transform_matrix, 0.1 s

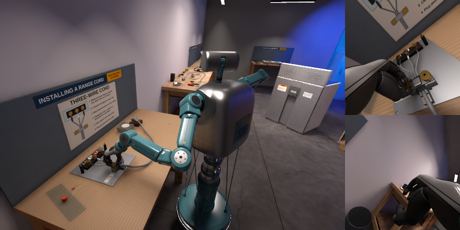R 376 -498 132, 65 2 -76, 76 -16 64, 18, tips 17 23 106, 17 70 108, 6 44 75. L 244 623 61, 0 0 -100, -72 -69 0, 14, tips 17 -32 124, 24 -63 126, 6 -60 124. Base. Camera -474 868 723, 65 -61 -45, -67 -74 4
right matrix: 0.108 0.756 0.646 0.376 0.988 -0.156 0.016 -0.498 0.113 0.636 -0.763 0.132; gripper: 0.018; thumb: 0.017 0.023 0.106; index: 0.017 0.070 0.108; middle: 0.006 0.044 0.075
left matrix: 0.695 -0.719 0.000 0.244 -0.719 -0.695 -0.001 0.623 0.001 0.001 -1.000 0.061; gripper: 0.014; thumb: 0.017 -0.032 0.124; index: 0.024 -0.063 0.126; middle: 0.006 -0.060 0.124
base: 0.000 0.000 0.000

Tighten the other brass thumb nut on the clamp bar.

right matrix: 0.109 0.756 0.645 0.376 0.988 -0.156 0.016 -0.499 0.113 0.635 -0.764 0.132; gripper: 0.019
left matrix: 0.559 -0.829 0.000 0.244 -0.829 -0.559 -0.001 0.623 0.001 0.001 -1.000 0.061; gripper: 0.000; thumb: 0.019 -0.067 0.108; index: 0.020 -0.042 0.118; middle: 0.006 -0.047 0.118
